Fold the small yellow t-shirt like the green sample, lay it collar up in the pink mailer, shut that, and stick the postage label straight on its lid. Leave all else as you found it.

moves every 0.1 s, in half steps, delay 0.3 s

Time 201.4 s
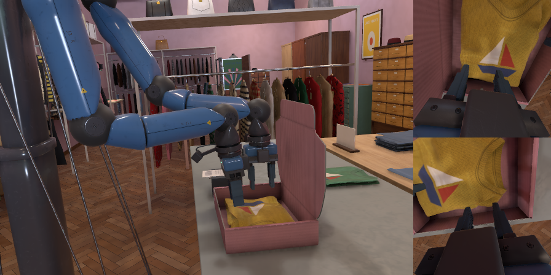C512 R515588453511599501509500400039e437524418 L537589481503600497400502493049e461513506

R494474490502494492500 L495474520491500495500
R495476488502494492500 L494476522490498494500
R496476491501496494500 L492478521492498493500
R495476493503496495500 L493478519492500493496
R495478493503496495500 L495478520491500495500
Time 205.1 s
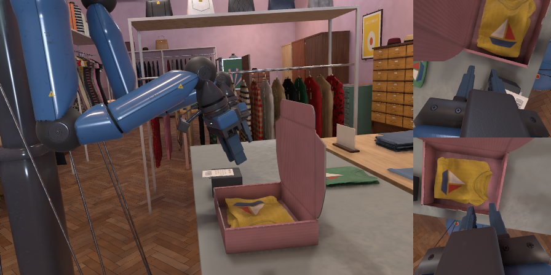C512 R517556439533593513541498409028e423525412 L528561510529589466404524483029e433524522

R528478479495478497500
R528478479494480499500
R530480480494480499500
R529482482497478498500
R529482482497478498500
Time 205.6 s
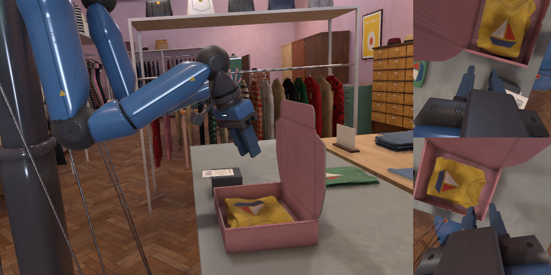C512 R524551434533593515557493418028e431525414 L528561510529589466404524483029e433524522

R527480481496480500500
R526482483496480500500
R527484486497480498500
R526486487498480499500
R526484487497480501500
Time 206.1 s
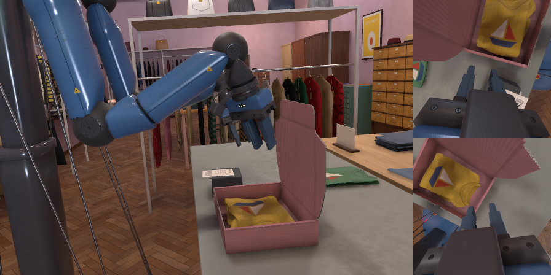C512 R532545429531593518572489432028e441524414 L528562510529589466404524483029e433524522

R526484487496480502500
R528484488496478502500
R529484487497476501500
R529484487497476501500
R530484488497478501500
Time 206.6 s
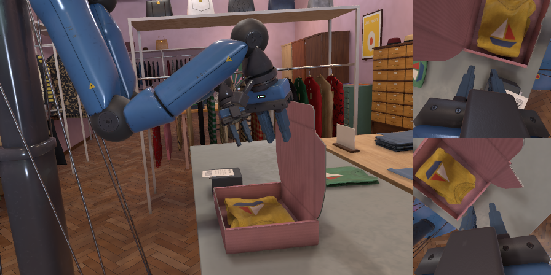C512 R540541425527594521584487447028e452521413 L528561510529589466404524483029e433524522

R529484489498478503500
R529486489498476503500
R527488490497478501500
R526488492497480501500
R525488494496480502500
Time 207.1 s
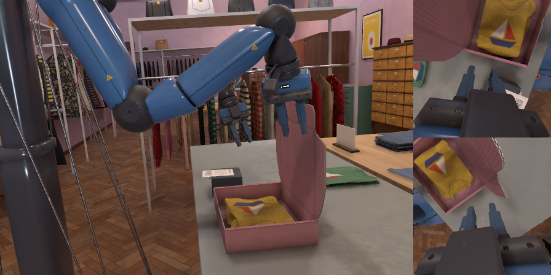C512 R548537422520595524594488468028e464517411 L528561510529589466404524483029e433524522

R521490496499482502500
R517494498499486502500
R516496500497488501500
R516496505499488502500
R515496506498488503500
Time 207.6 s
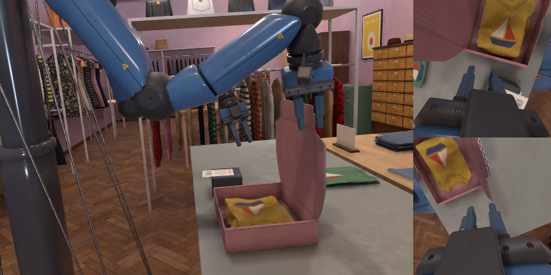C512 R555534420514596525599489487028e474511410 L528562510529589466404524483029e433524522

R514496508498490503500
R514496508499490502500
R511498509499490502500
R509498508498492503500
R508498507500494504500
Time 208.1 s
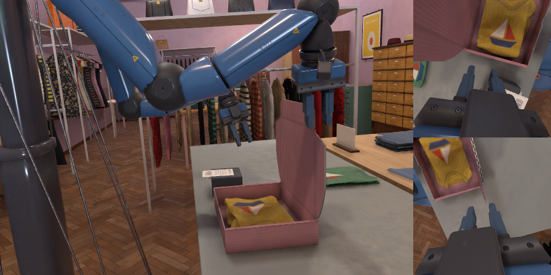C512 R559533421508597525600492499028e481507410 L528562510529589466404524483029e433524522

R506498506
R504498505500498500500
hold
hold
hold
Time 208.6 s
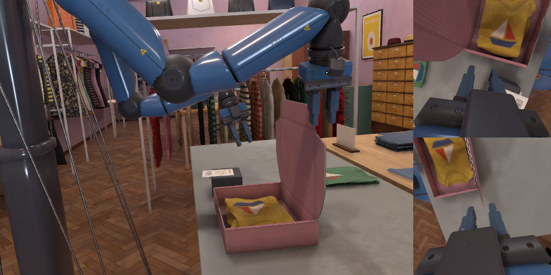C512 R562533423504597525600495505028e485504411 L528562510529589466404524483029e433524522

R498500503
R498500511
R498500520499500502500
R498500527
R498502536501498503500
R497502537501498503497
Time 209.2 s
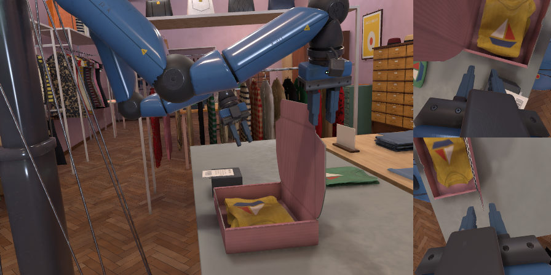C512 R562533425504597525600495506028e485504412 L528562510529589466404524483029e433524522

R497500540
R498500538499500502500
R496500535
R496500530501500503500
R499500522
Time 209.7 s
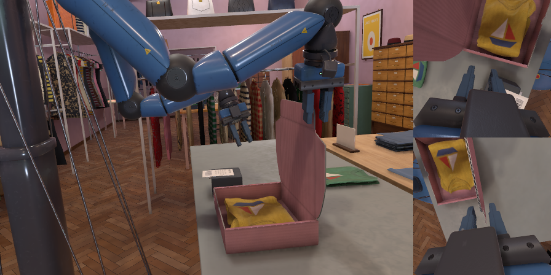C512 R561533433502597524600497507028e485503416 L528562510529589466404524483029e433524522

R501500514
R499500506
hold
hold
R500500500500498500490
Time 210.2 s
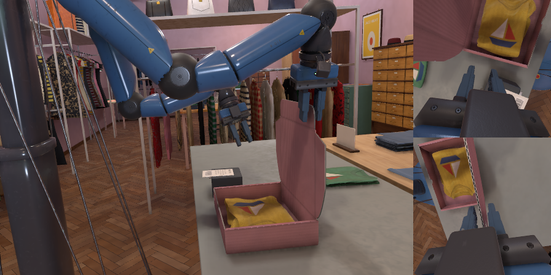C512 R561534441500597524600498507025e486502419 L528562510529589466404524483029e433524522

hold
hold
hold
hold
hold
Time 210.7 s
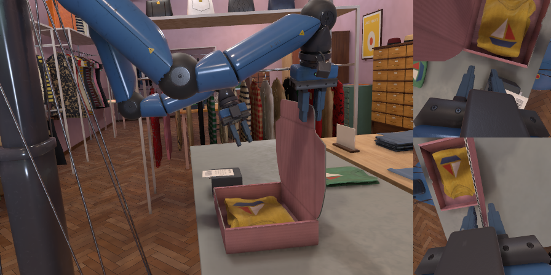C512 R561534441500597524600498508025e486502419 L528562510529589466404524483029e433524522

R498498499500500500493
hold
hold
hold
R500498500499500497500
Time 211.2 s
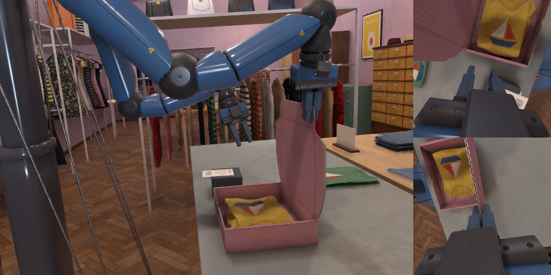C512 R561534441500597524600498508007e486502419 L528562510529589466404524483029e433524522

R499498502499500495496
R497498501499500490497
R497498501498500483500
R496500500498500480500
R496500500499500478500
R496502500499500474500
R496502500498502471500
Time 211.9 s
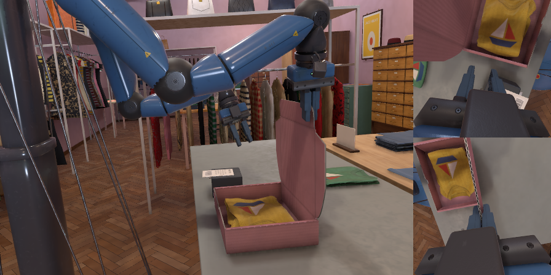C512 R561533441507597524599491507007e482505419 L528562510529589466404524483029e433524522

R495502501497502473500
R495502501497502473500
R497502498497502470500
R497502498497502470500
R496502500498502471500
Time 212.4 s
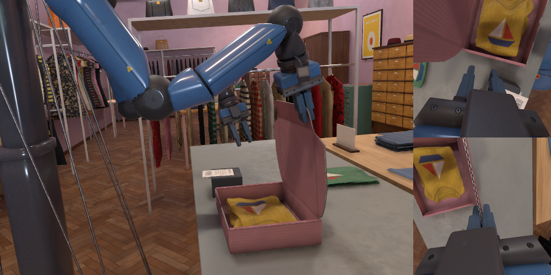C512 R559534441529593524595468507007e470513418 L528561510529589466404524483029e433524522

R497502498499502469500
R498502499499502469500
R497502501497504470500
R497502501497504470500
R496504500499502469500
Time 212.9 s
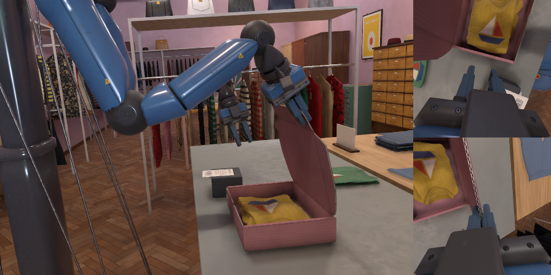C512 R558534441552582523583445506007e456520417 L528562510529589466404524483029e433524522

R498504499499502469500
R498504499498504471500
R498504499498504471500
R497504501499502474500
R497502501499502481500
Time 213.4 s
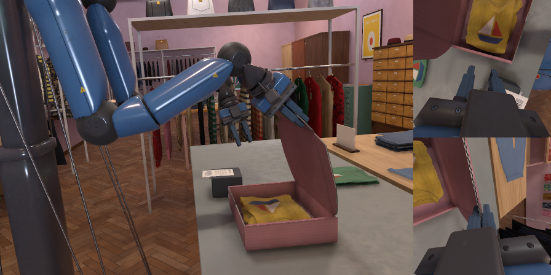C512 R557535441572566522566425505007e441524416 L528561510529589466404524483029e433524522

R500502500498502487500
hold
hold
R501500498499502497500
hold
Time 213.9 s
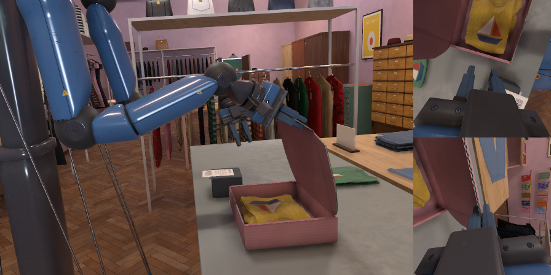C512 R556536441584551521551414504007e431525414 L528561510529589466404524483029e433524522

R500500500
L498500499500500500497
L497502494502500501500
L493506489503502502500
L487514479506502506500
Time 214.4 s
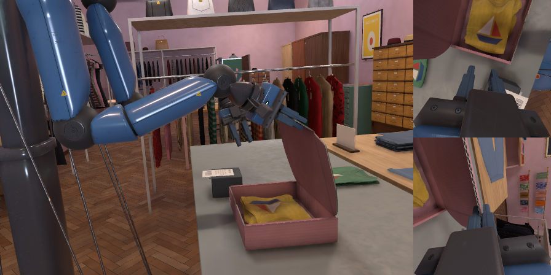C512 R556536441584550521551414503007e431525414 L528562510529589466404524483029e433524522

L481520468506502510500
L478526459507504511500
L475530455509504512500
L473534452510504515500
L472536449510506515500
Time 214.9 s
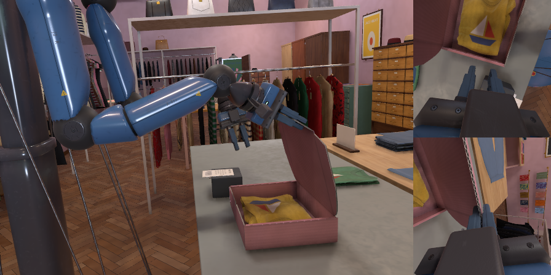C512 R556536441584550521551414503007e431525414 L525565504523592469403520486026e433524521

L472538449511506513500
L474540450511504513500
L478540455509504512500
L482540459506504510497
L486540469505502507500
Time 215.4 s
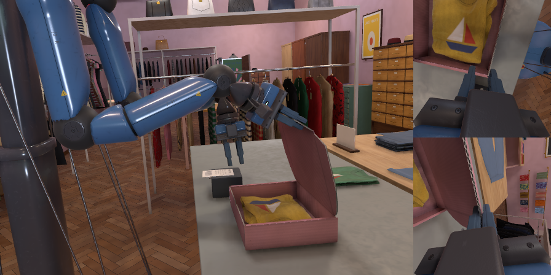C512 R556536441584550521551414503007e431525414 L518575491509597478401508492026e433524518

L493538477
L497540485501500503500
L499544490
L500546493
L500544493
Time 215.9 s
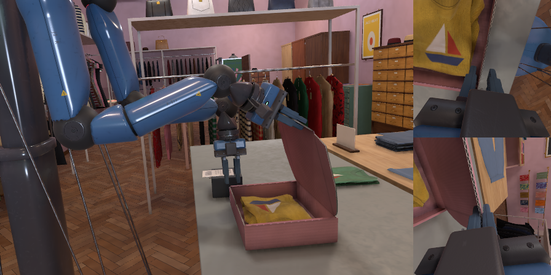C512 R556536441584550521551414503007e431525414 L514587481502599483400501494023e436523515

L500536496
L501524498
L500512500
hold
hold
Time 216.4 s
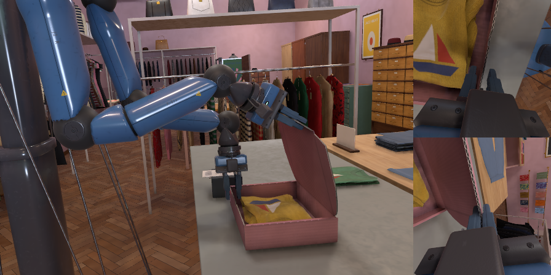C512 R556536441584550521551414503007e431525414 L514598480501599483400500494023e439522513

L500500500500500500476
hold
hold
hold
hold
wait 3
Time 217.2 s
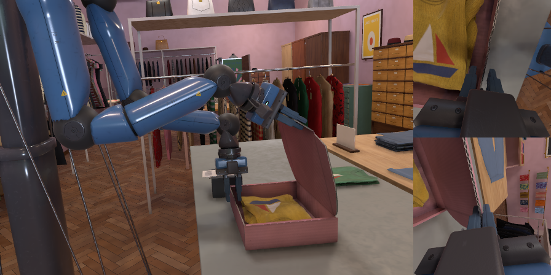C512 R556536441584550521551414503007e431525414 L514599480501598483400500494017e439522513

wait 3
R500498500498500496500
R500498500499500495500 L497498501
R500500500500502493500 L496498500
R498500499500502488500 L494498499
R498498499498500487500 L491498499
R498498499499500486500 L489498498
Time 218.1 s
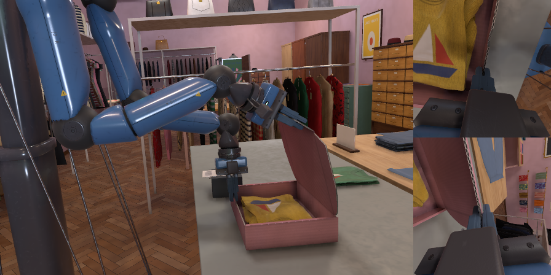C512 R556536441585549521550413504007e430525414 L514599480501599483400500494002e439522513

R498498499500500484500 L491498499
R498500499500500484500 L491500499
R498500499500502484500 L489500498
R498500499499500481500 L487498499
R497500501500500479500 L487498499
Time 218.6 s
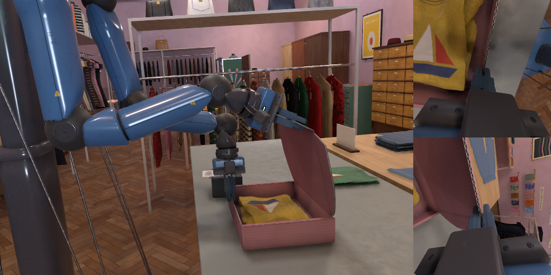C512 R556536441589540521540409503007e426525413 L512599479501599483400500494002e437523514

R498500499500502479500 L487498499
R498500499500500479500 L487498499
R498500499500500479500 L487500499
R498502499500502479500 L487500499
R499502502500500479500 L487500499
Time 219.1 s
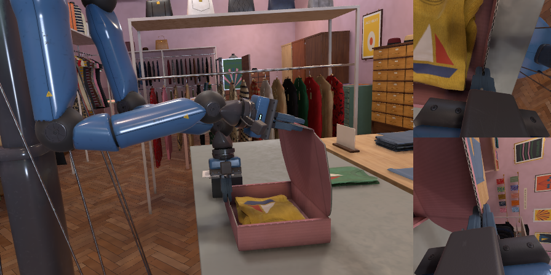C512 R555536441594525521525403502007e422525412 L509599479501599483400500494002e434523515

R501502498500500479500 L487498499
R501502494501504482500 L487498499
R500502496500502484500 L488500497
R501502498500500484500 L489500498
R502502497502500485500 L490500497
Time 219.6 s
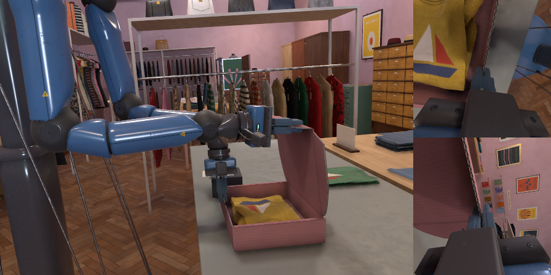C512 R555537441597506521506400501007e420525412 L505599479502599483400500493002e430524516

R501502494501500487500 L492500498
R501502494502500489500 L492500498
R502500497501500491500 L494498499
R500500500500500493500 L493498500
hold
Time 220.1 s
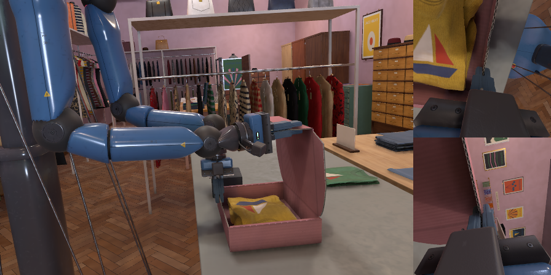C512 R555538441597494522494400500007e421525412 L503599479502599483400500493002e429524516

R500498504500500496500
R501498503
hold
hold
hold
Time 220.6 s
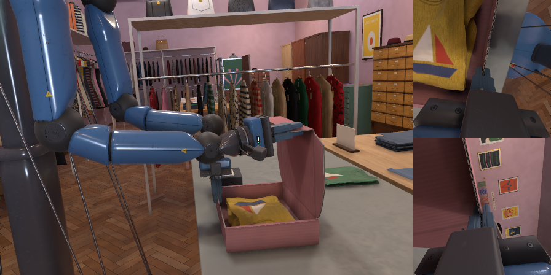C512 R555538440597489521489401499007e422525412 L502599479501599483400500494002e428524516

hold
R499498502
hold
R499498502499498497500
R499500502501498494500
R499500502501498491500
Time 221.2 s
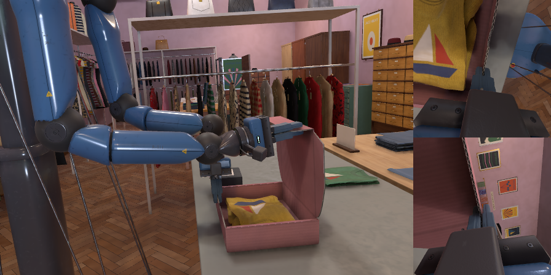C512 R555538441597489521489401499007e422525412 L502599479501599483400500494002e428525516

R502500501500500488500
R503502502502500485500
R503502502501498482500 L498500499
R504502500501500482500
R504502500501500482500
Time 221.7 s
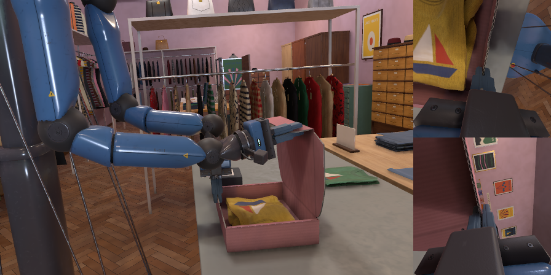C512 R555538441596481521480402498007e425525413 L502599479501599483400500493002e428525516

R504502500501500482500
R504502500501500482500
R503502502500500484500
R503502502501500487500 L500498500498502499500
R502502501501500491500
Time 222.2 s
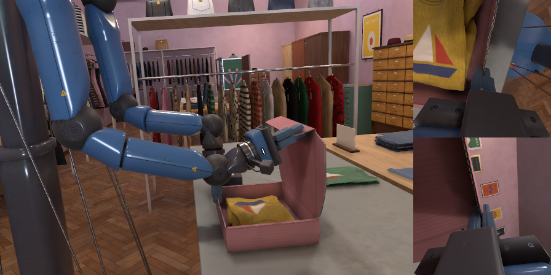C512 R556539441592467522466406497007e430525414 L502599479501599484400500493002e428525516

R500500500500500496500
hold
R502500501501500498540
R500500500501500498540
R500500500500500500540 L498500499
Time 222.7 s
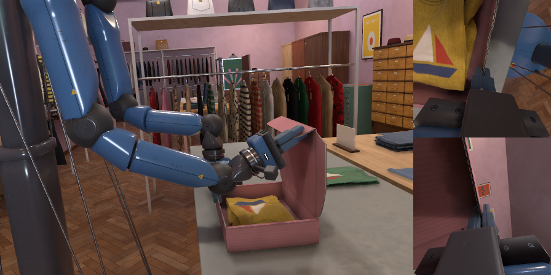C512 R557540441589459521458409497007e436525415 L502599479502599484400501493002e428525516

R500500500500500500540
R500502500500500500530
hold
hold
hold
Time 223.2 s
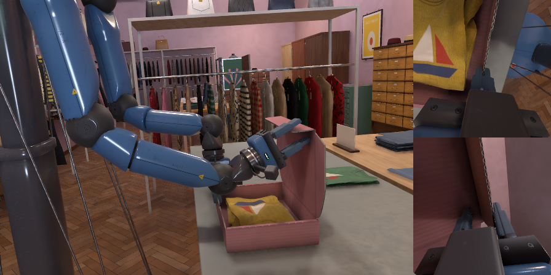C512 R557539441588458521458409496047e437525415 L502599479502599483400501493002e428525516

hold
hold
R497496501500500504500
R494492499499500509500
R489488498497500512500
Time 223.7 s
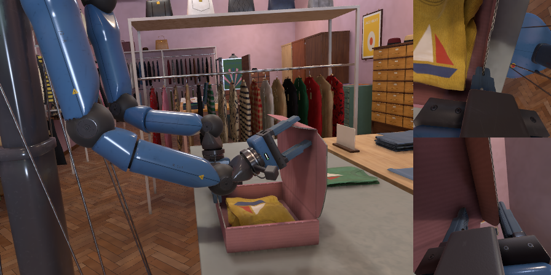C512 R557540441588458521458409496059e437525415 L502599479502599483400501493002e428525516

R483488497498500515500
R479490497500500516500
R476492498498500515500
R473494496498500515500
R470496496500500516500 L500498500498500499516
